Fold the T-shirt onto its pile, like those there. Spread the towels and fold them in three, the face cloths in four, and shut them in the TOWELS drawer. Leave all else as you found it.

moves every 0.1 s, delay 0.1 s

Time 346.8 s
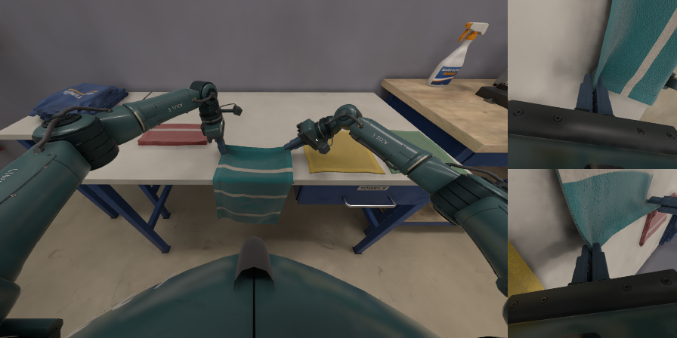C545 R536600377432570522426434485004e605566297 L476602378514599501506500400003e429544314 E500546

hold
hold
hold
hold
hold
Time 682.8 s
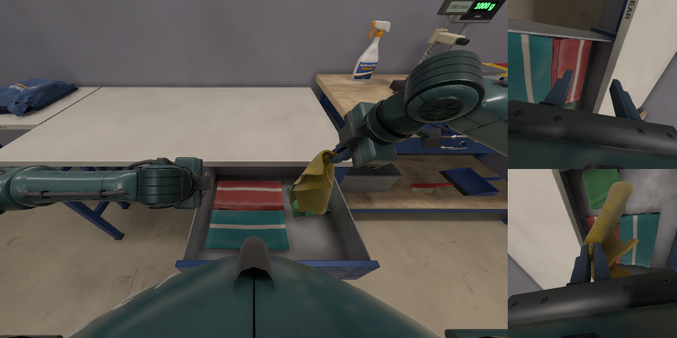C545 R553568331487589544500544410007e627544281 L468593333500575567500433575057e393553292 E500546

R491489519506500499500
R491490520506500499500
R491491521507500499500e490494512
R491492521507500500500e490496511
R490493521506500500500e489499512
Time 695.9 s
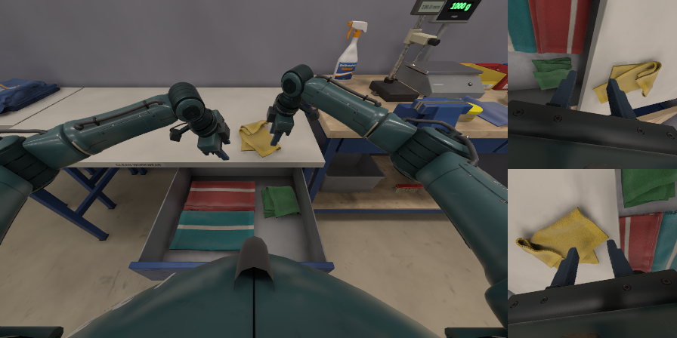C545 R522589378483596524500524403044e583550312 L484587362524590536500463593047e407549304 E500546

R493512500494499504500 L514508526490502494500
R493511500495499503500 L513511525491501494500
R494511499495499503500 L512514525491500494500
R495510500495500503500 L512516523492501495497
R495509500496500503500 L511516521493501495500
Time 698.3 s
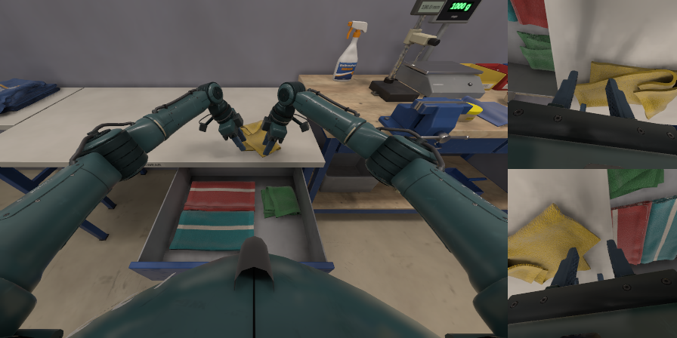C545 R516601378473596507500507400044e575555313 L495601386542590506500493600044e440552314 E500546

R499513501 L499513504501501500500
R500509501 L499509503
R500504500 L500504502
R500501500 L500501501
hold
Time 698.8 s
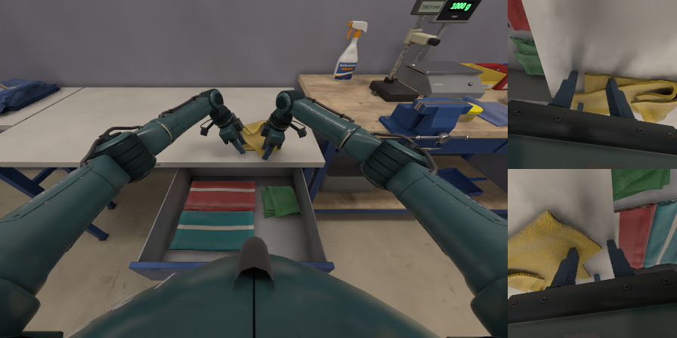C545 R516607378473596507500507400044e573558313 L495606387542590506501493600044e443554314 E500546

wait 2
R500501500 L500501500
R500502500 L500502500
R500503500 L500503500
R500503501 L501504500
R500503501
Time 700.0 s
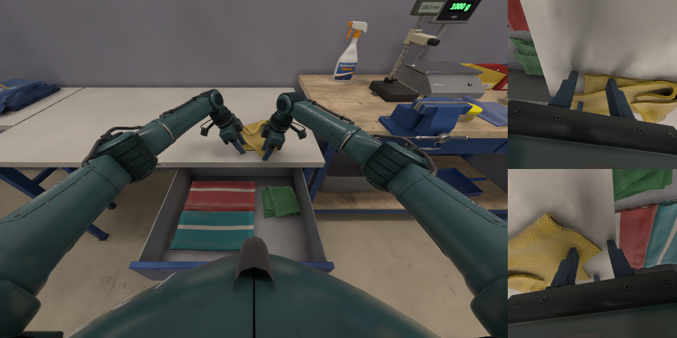C545 R516608379472596507500508400041e574559313 L495606388542590506501493600043e444554314 E500546

R500502501499500500500
R500503501499500500490 L501503502500500500490
L500503502
R500503501499500500496 L500503501500500500496
L500503501
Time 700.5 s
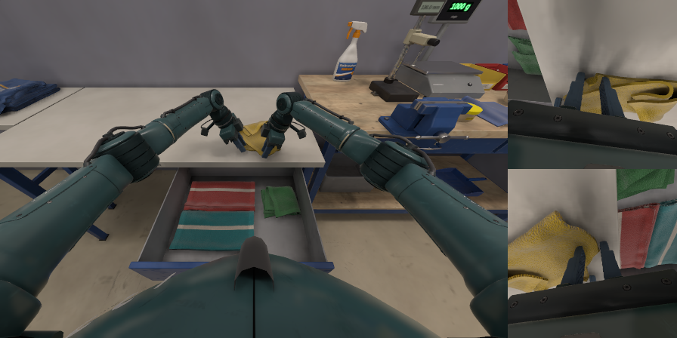C545 R516608380472596507500508400024e573558313 L495607388543590507500492600024e445554315 E500546

R500503501499500499493 L500503501499500500493
L500504501
R500503500 L500504501
hold
R500503500500500500495 L500503500500500501495
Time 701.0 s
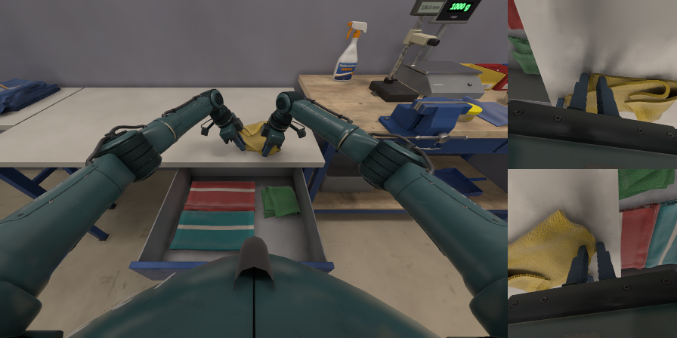C545 R516608380472596507500507400015e572558313 L495606389543590507500492600014e446553315 E500546

R500503501 L500503500
R500503501499500500497 L500504501499500500497
R500503501 L500504501499500500500
L499504501
R500503501 L499504501
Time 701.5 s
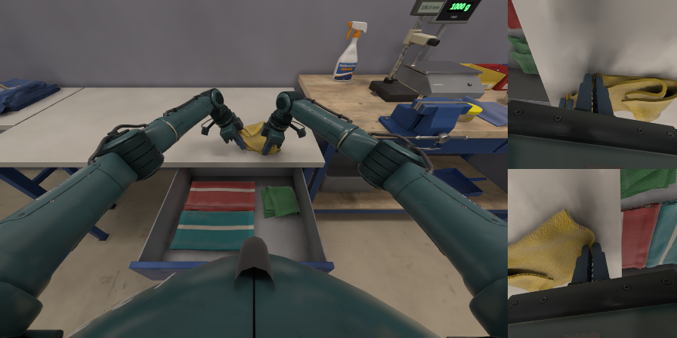C545 R516607381472596507500508400004e572558313 L495606390543590507500492600004e447553315 E500546

hold
L500503501
hold
L500504501
hold
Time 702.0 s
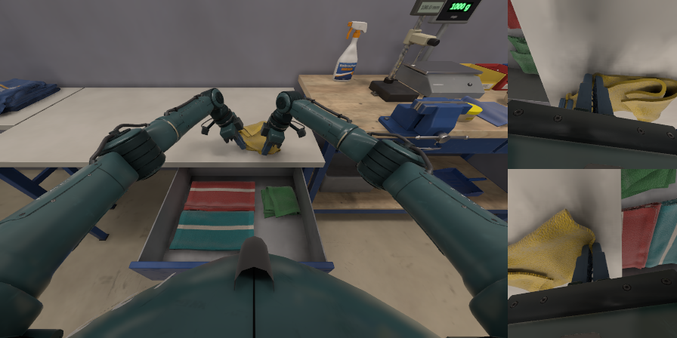C545 R516607381472596507500507400004e571558313 L495606390543590507500493600004e448552315 E500546

hold
R500503501
hold
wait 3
R501500500499503500500 L498501499501500500500
R501496499499506500500 L497497498
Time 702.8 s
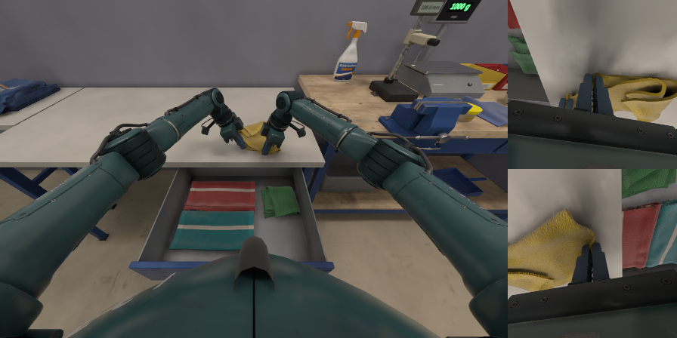C545 R516607381472596507499507400004e571558313 L495606390543590507500492600004e448552315 E500546

R501492499499509501500 L496492496502500501500
R501487498499511501500 L497486495504500501500
R502484497498513501500 L496484494504500501495
R502484497498515501500 L495484493504500501500
R502486497498516502500 L495485493504500501500
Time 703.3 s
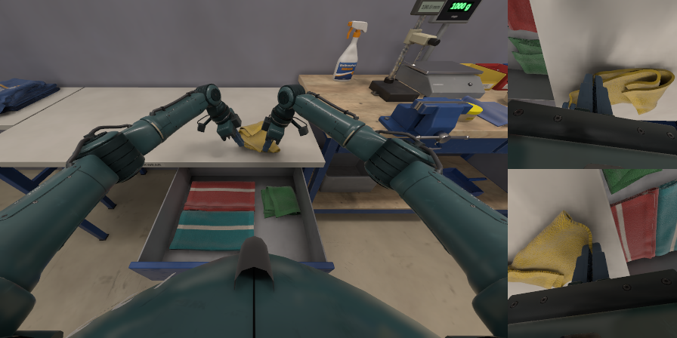C545 R517601380472596511479505402004e575557313 L493600387541590512500487599002e437553314 E500546

R502486496498516502500 L495486493504500500500
R503488496497515502500 L496487493503500500500
R502490496497515502500 L496489492503500500500
R503491496497516502500 L495490492503500501500
R503491495497516502500 L495491492503500501500
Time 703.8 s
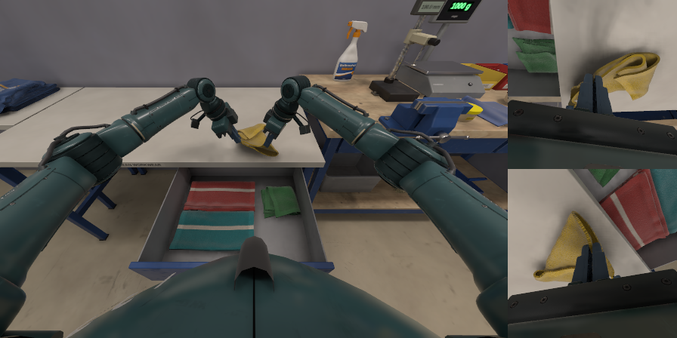C545 R518595378473595515451500413004e579556312 L490593383540590518500480598002e427553312 E500546

R504491495497515502500 L496491493502500500500
R504492495497515502500 L496492492502500500500
R504493495497515503500 L496492492502500500500
R503493494497515504500 L496492492502500500500
R504493494497515504500e510500497 L496493492502500500500
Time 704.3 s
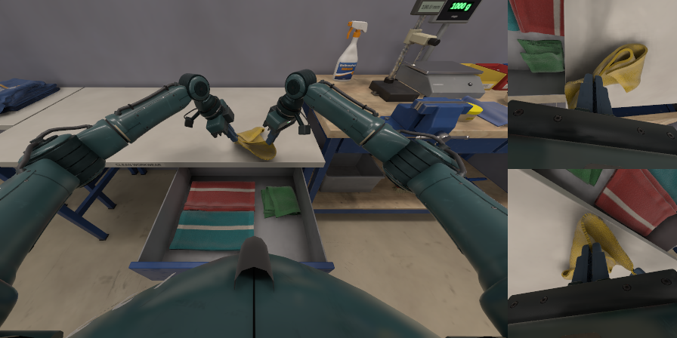C545 R520590375473595518429493430004e583556311 L488589379540589522500476597002e420552309 E500546

R504493494497515504500e510498497 L496493491503500500500e487496496
R504493495497515504500 L496493491
R504493494497515504500 L496493492502500500500
R504493494498515504500 L496494493502500501500
R505493494498515504500 L496493492503501501500
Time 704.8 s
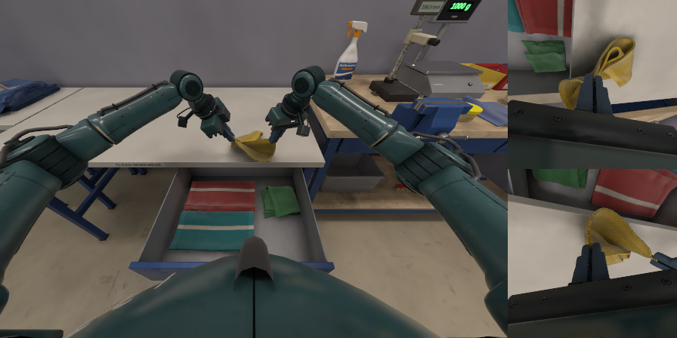C545 R522586372471593521413484454004e588557309 L486585374539588526500472596002e414551307 E500546

R505493494498515504500 L496493492
R505493494498515504500 L496493492502500500500
R504493494498515505500 L496493492503500500500
R504493494498514505500 L497493492503500500500
R505493494498514505500 L496494493502500500500
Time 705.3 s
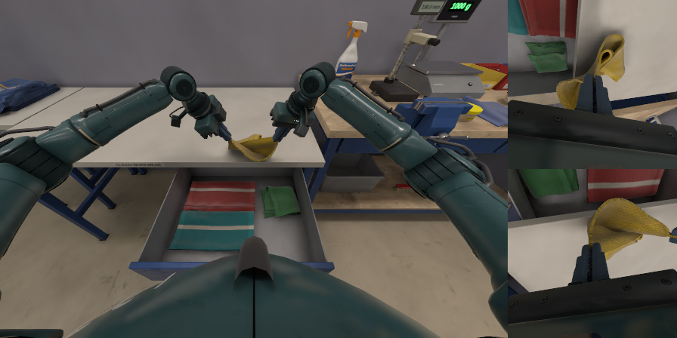C545 R524583368470592527405475481004e593558307 L484581370539587530500467594002e409550304 E500546

R505493493497515505500 L497494493502500500500
R505493493497515505500 L496493492502500500500
R505493494497514505500 L496493492503500501500
R505493493497514506500 L496494493
R505493493497515506500 L497495493502499500500
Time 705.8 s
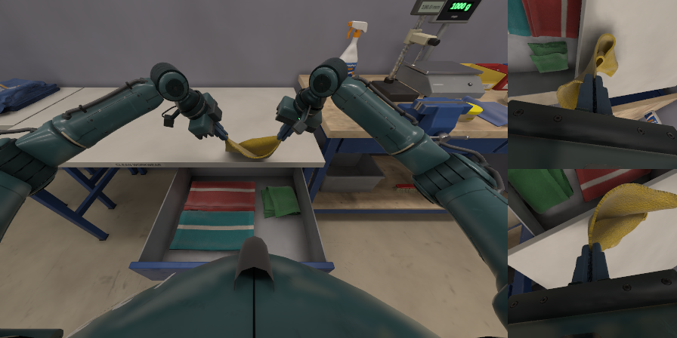C545 R527579365470590531406466508004e597560305 L482578366538586534501463593002e405549302 E500546

R505493494497515506500 L497494493502500500500
R504494494497514506500 L497494493503500500500
R504494494497514506500 L497494493503500500500
R504494493497514506500 L497495493
R504494493497514505500 L497494494502500501500
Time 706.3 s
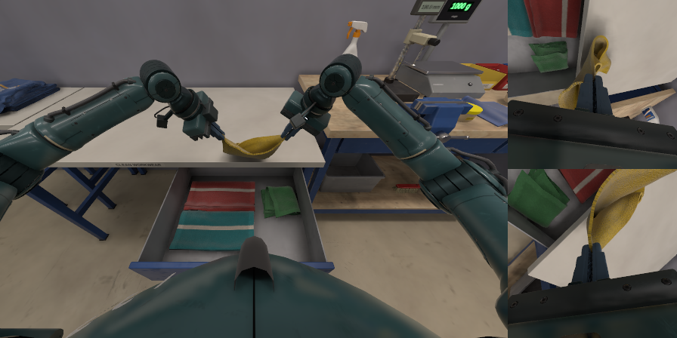C545 R529575362468588535417456534004e600561303 L480575362538584538500459591002e401549299 E500546

R504493494498515505500e505500497 L497494494502500501500
R503493495498515505500e505498498 L497494494503500500500
R503493495497514505500 L497494494
R502494494497514506500 L497494494502500500500
R503494495497515506500 L498494494502500500500
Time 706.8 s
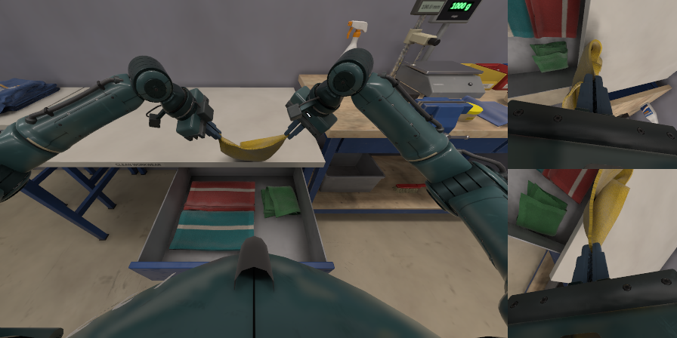C545 R531571358470587539434451557004e602561301 L479571359537583541500456590002e398547297 E500546

R503494495497515506500 L498494494503500500500
R502494495497514506500 L497494495
R502495495498514507500 L498494495502500500500
R502495495498514507500 L498495495502500500500
R502494495497513507500 L498495495503500500500
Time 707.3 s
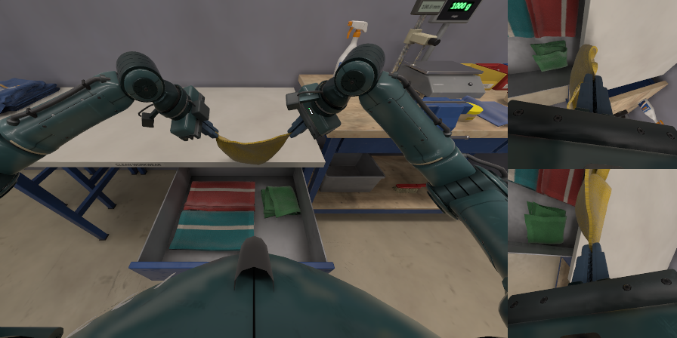C545 R532568356471585544459447574004e603563300 L477568356537581544500452588002e396546295 E500546

R501494496497513508500 L497494495
R501495495498514508500 L498494495502500500500
R502495495498514508500 L498495496502500500500
R502495496498512508500 L498496496502500500500
R501495497499510507500 L498496496502500500500
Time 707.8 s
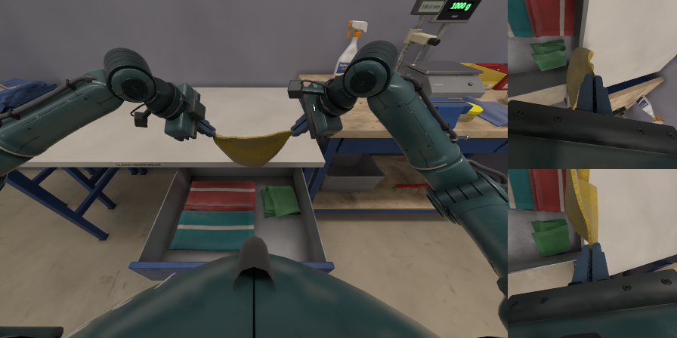C545 R533565353470583548486447584004e603565299 L476565353537580548500449586002e393546293 E500546

R500496498499508505500 L499497497
R500498498499506504500 L500498498501500500500
L500499499
L500499500
hold
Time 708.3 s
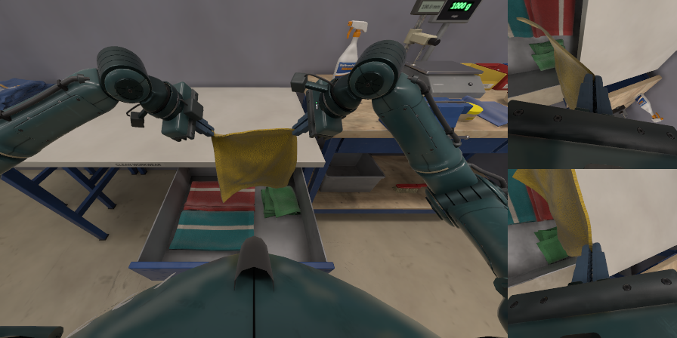C545 R533564352469581550500447585004e603566298 L476564352537579549500447585002e392545292 E500546

hold
hold
R500500500500501500500
hold
hold
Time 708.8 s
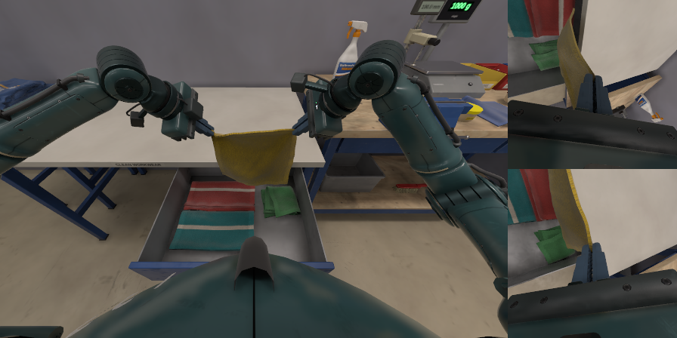C545 R533564352469581550500447585004e603566298 L476564352537579549500447585002e392545292 E500546

hold
hold
hold
hold
hold
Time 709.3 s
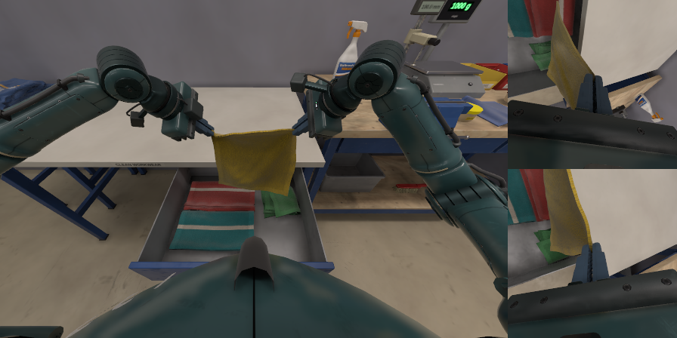C545 R533564352469581550500447585004e603566298 L476564352537579549500447585002e392545292 E500546

hold
hold
hold
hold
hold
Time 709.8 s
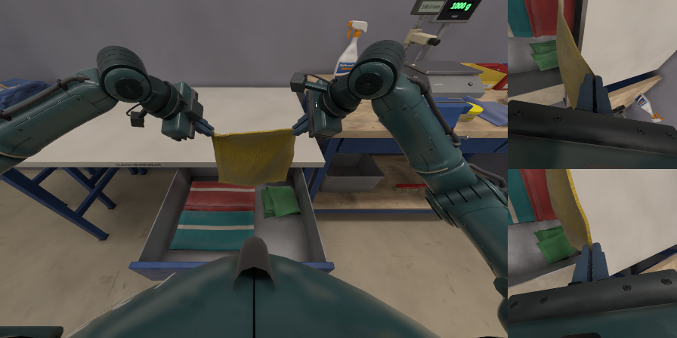C545 R533564352469581550500447585004e603566298 L476564352537579549500447585002e392545292 E500546

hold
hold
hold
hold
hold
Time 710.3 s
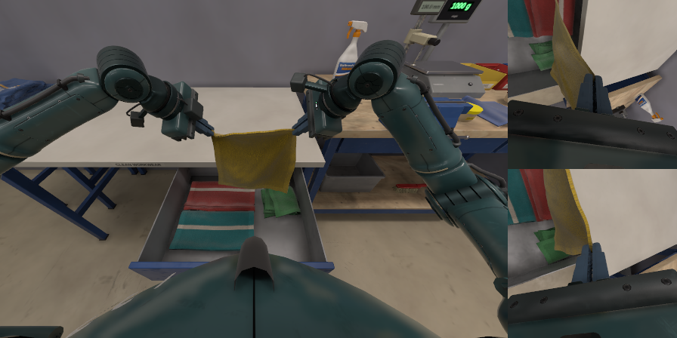C545 R533564352469581550500447585004e603566298 L476564352537579549500447585002e392545292 E500546

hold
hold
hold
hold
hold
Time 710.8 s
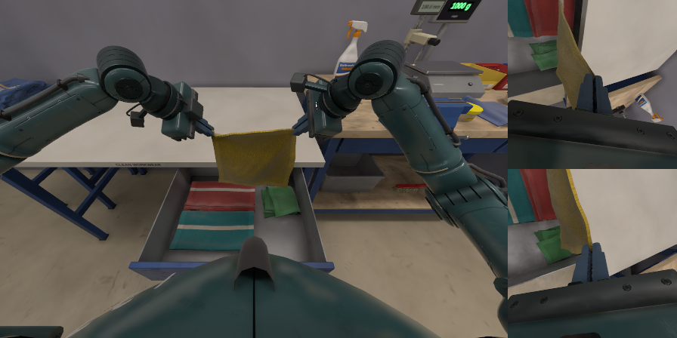C545 R533564352469581550500447585004e603566298 L476564352537579549500447585002e392545292 E500546

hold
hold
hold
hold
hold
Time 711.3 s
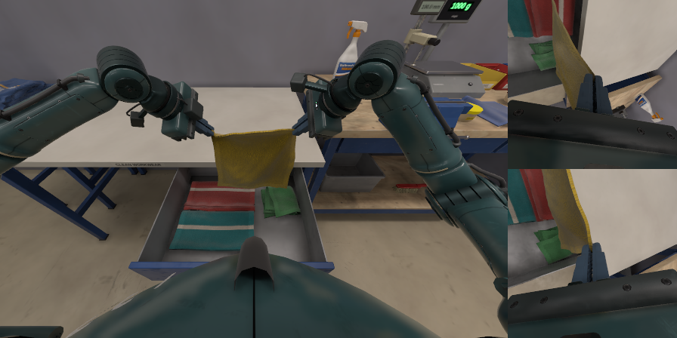C545 R533564352469581550500447585004e603566298 L476564352537579549500447585002e392545292 E500546

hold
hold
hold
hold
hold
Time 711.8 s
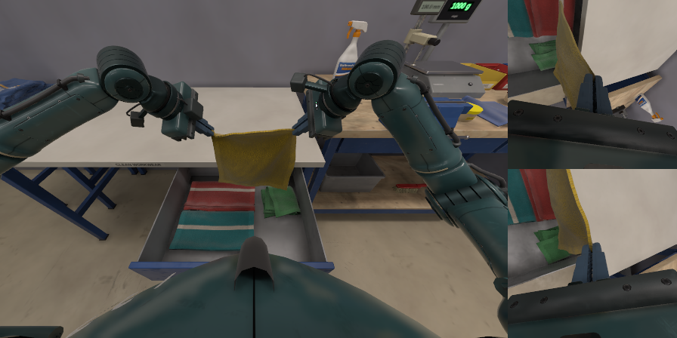C545 R533564352469581550500447585004e603566298 L476564352537579549500447585002e392545292 E500546

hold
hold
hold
R500499504 L500499504501500500500
R500499509501500500500 L500499509e503496503
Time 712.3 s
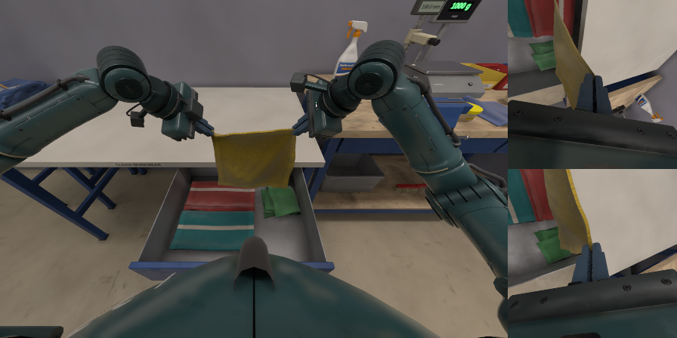C545 R533564352469581550500447585004e603566298 L476564352537579549500447585002e392545292 E500546

R500499514502500500500 L500499515502500500500
R501499518502500500500 L500498518
R501498522503500500500 L500497522503500500500
R500498524503500500500 L500497525503500500500
R499499525503501500500 L501498525503500500500
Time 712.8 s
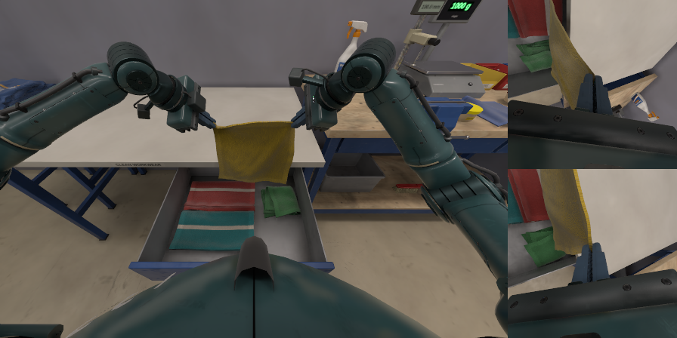C545 R534563362469579553500444583004e601565300 L476563362537577551500444583002e395545295 E500546

R500499526503501500500 L500498525503500500500
R500500525503500500500e496495504 L500499525503500500500
R500499525503500500500 L500500525503500500500
R501499525503500500500 L500500525504500500500
R500501525503500501500 L500501525
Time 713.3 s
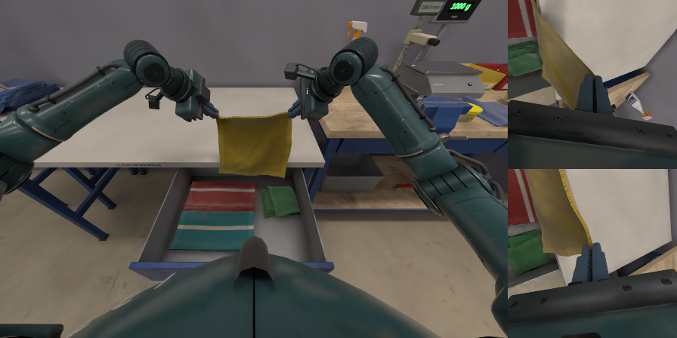C545 R534563375470577557500440580004e598563303 L476563375538575555501441580002e400545299 E500546

R500501525503500501500 L500501525503499500500
R500500525503500500500 L500500525503499500500
R500500525503501500500 L500501525503500500500
R500501524503501500500 L500501525503500500500
R501501525503500500500 L500502525503500500500
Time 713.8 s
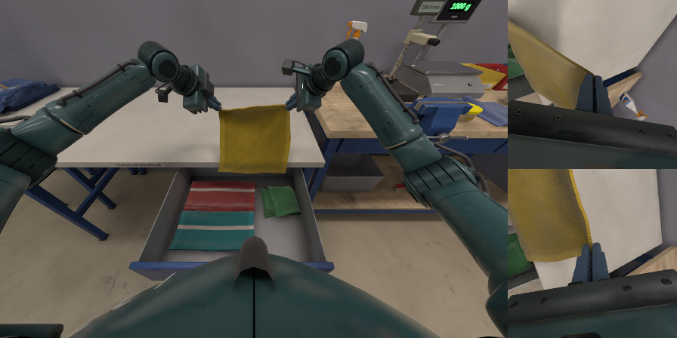C545 R534564389470574561501437577004e593562306 L476563389537572558501437578002e406546303 E500546

R500502525503500500500 L500502525504500500500
R500503525503500500500 L500503524504500500500
R500505524503500500500 L500504524503500500500
R501506524503500500500 L500506524503500500500
R500508523 L500508523
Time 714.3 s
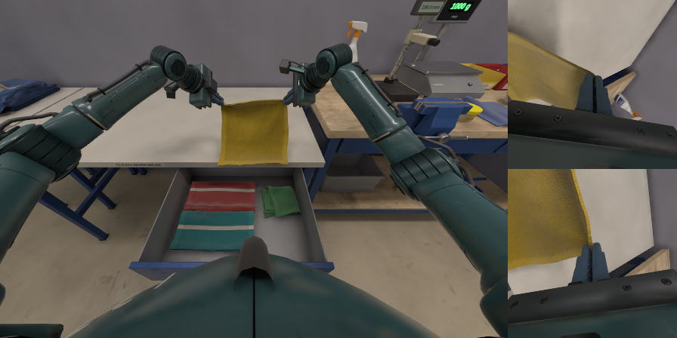C545 R534566402470571564500433574004e587560309 L476565402538569562501433574002e414546308 E500546

R500511520 L500512520
R500515517501500500500 L500515517501499500500
R500517513e495501501 L500518513
R500517509 L500518509e506503502
R500513505 L500515505
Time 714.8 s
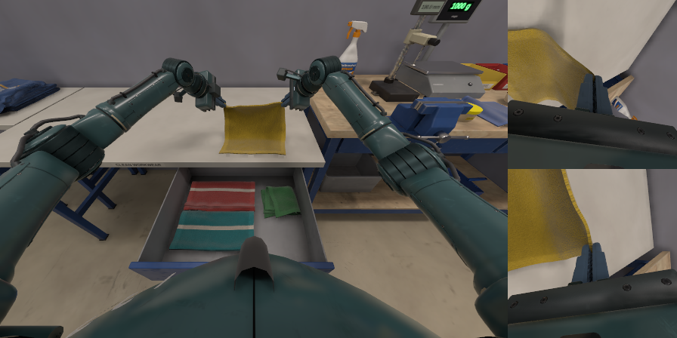C545 R534573411470570565500432573004e581559311 L476573411537568563500432573002e421548311 E500546

R500510503 L500509503
R500506501 L500505501
hold
R500500500
hold
hold
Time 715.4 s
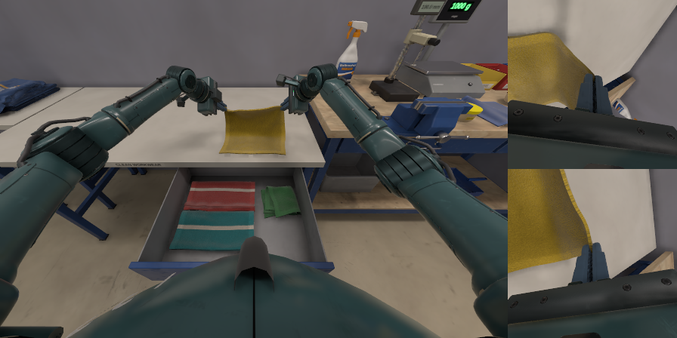C545 R534577412470570565500432573004e580560311 L476576413537568563500432573002e423549311 E500546

hold
L500500500
R500501497 L500502497
R500503494 L499504494
R501506490500501501500 L499506491500500499500
R500508488 L499508488499501499500
R501510485499500500500 L499510485
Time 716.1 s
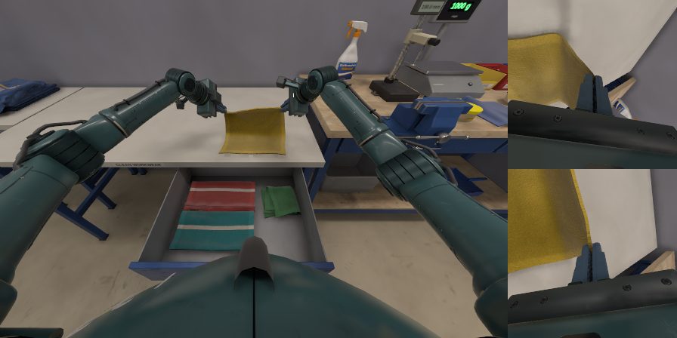C545 R534578410470569565501432573004e582562310 L476578410537568563500432573002e420551310 E500546

R500510484498499500500 L499511484499500500500
R500511483 L499510484499500500500
R500511483499500500500 L500511484
R500511483498500500500 L500511483499500500500
R500511483 L500510483498500500500
